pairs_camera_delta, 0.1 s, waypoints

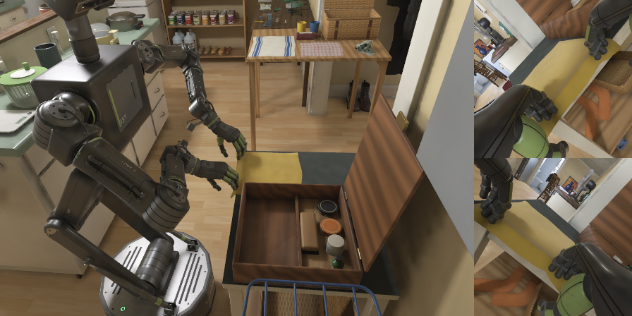R -37 95 1136, 39 72 57, 92 -32 -22, 45, tips 15 16 125, 21 77 125, 4 73 124, -12 78 122, -28 80 109. L -17 -11 1263, 21 82 53, -86 -10 50, 43, tips 15 -16 124, 21 -77 126, 4 -73 124, -12 -78 121, -28 -80 109. Base. Camera 761, -5 -79 -60

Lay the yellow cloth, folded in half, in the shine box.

R: position x=+2 y=+0 z=+0 rotation rx=-0.1 ry=+1.1 rz=-1.4 grip=+1 thumb thumb_x=+0 thumb_y=+1 thumb_z=-1 index index_x=+0 index_y=+0 index_z=+0 middle middle_x=+0 middle_y=+3 middle_z=+1 ring ring_x=+0 ring_y=+0 ring_z=+0 little little_x=+0 little_y=+0 little_z=+0 | L: position x=+2 y=+0 z=+0 rotation rx=-1.1 ry=+1.0 rz=-2.1 grip=+2 thumb thumb_x=+0 thumb_y=+1 thumb_z=+0 index index_x=+0 index_y=+0 index_z=+0 middle middle_x=-1 middle_y=-7 middle_z=+2 ring ring_x=+0 ring_y=+1 ring_z=+0 | base forward=+0 left=+0 turn_left=+0.0
